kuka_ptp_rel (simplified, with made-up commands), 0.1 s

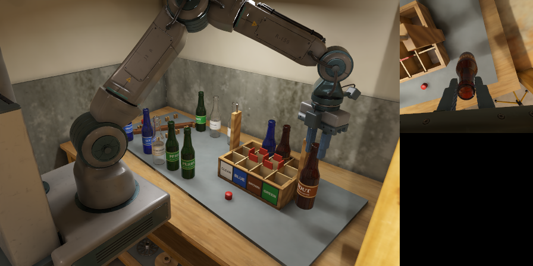R joints 15 37 -46 90 28 66 -48, 440 -388 1109, 0 1 -100, -33 -94 -1, 27. Torso joints 604. Base. Camera -243 -594 1477, 67 59 -44, 66 -75 0

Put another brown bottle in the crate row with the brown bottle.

PTP_REL {A1 -2.82, A2 -1.31, A3 -0.50, A4 0.21, A5 -0.88, A6 0.83, A7 2.65}
GRIP(0.6)
